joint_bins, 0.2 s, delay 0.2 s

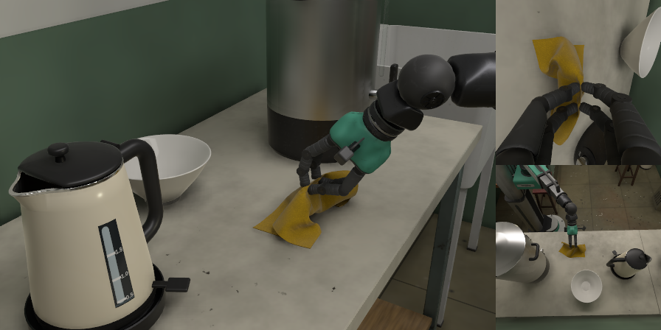R joints 55 81 81 -24 -59 41, 418 -682 70, 1 -63 -78, 2 -78 63, 0, tips 18 -4 146, 18 12 146, -18 8 147, -18 -7 146. Torso joints 731. Camera 1111 -345 479, -74 -51 -44, -55 83 -3

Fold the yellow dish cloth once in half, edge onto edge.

129 131 131 116 139 134 0 128 128 128 128 128 128 128 128 128 128 128 128 129
